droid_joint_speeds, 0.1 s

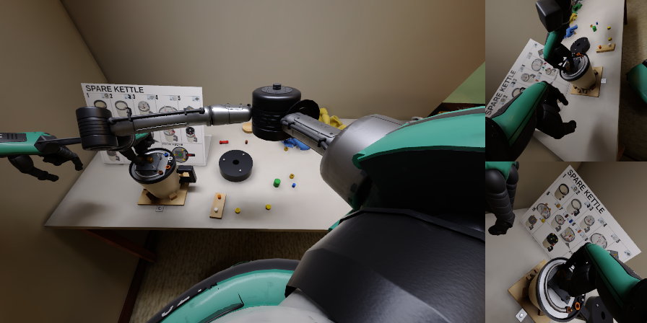R joints 77 14 -84 89 37 -91 88, 528 32 169, 1 -2 -100, 97 -24 1, 10, tips 15 29 124, 15 61 125, 7 45 70, -10 41 62, -22 40 56. L joints 68 46 -58 76 100 -77 -58, 545 202 198, 1 0 -100, -16 99 0, 22, tips 15 -21 124, 15 -73 125, 6 -43 74, -10 -40 66, -21 -39 60. Torso joints 317. Base. Head -32 48. Camera 91 -42 567, 52 -35 -77, -53 -85 3

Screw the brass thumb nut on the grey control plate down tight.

[0.00, 0.00, 0.00, 0.00, 0.00, 0.00, 0.00, 0.90, -0.060, 0.023, 0.000, 0.048, -0.020, 0.000, 0.000, 0.000, 0.000, 0.000, 0.000, 0.000, 0.000, 0.000, 0.000, 0.00, 0.00, 0.00, 0.00, 0.00, 0.00, 0.00, 0.77, 0.000, 0.000, 0.000, 0.000, 0.000, 0.000, 0.000, 0.000, 0.000, 0.000, 0.000, 0.000, 0.000, 0.000, 0.000, 0.000, 0.000, 0.000, 0.00, 0.00, 0.00]
